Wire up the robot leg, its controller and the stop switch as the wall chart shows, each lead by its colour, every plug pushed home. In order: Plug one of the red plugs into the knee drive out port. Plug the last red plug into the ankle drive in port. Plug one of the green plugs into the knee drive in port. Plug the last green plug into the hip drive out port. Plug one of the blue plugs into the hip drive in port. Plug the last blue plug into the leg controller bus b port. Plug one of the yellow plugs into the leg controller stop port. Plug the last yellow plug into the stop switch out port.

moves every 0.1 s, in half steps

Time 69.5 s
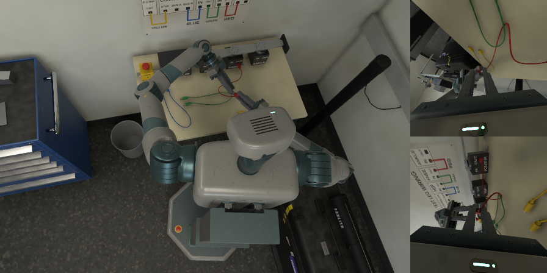C570 R566820426438522576488593464015e674801323 L557815428563564456525537589024e459775394

L406478521511474497500
R499500502499504502500 L387498510516462495500
R503502506495506502500 L376514499521450496500
R514506519486514504500 L369526493524444498500
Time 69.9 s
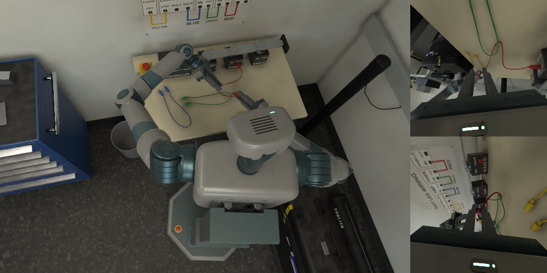C570 R566820427440522577487592463015e674802323 L540815430572566476506528596024e440777384

R531514536476524510500 L369532488526440499500
R544520552466534515500 L369534488527440501500
R555526565459542520500 L370536487526440503500e363490356
R560528573454546525500 L372536488525442505500e379478363
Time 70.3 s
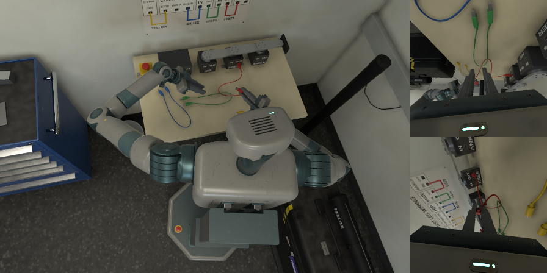C570 R573824436451532581472582451015e672803326 L519821429573568510474514595024e415778362

R561530575452548528500 L372540488525446505500
R563530576455550532500 L379544487520452505500
R563530576455550535500 L388550487518462505500
R564530577459550537500 L409544490511472504500
